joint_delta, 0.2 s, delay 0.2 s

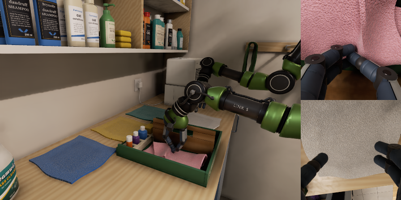R joints 15 14 89 42 -104 94, 549 -270 82, 0 1 -100, -14 -99 -1, 71, tips 0 -45 145, 12 44 147, -12 43 146. L joints -14 5 93 -10 -59 -164, 554 120 33, 0 -1 -100, 100 -1 0, 0, tips 0 2 145, 12 -3 146, -12 -2 147. Torso joints 757. Base. Camera 371 696 386, 43 -86 -27, -89 -45 2

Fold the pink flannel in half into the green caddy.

R500500500500500500501t500500500i500500500m500500500 L495502495496502506500t500487493i500510495m500511495
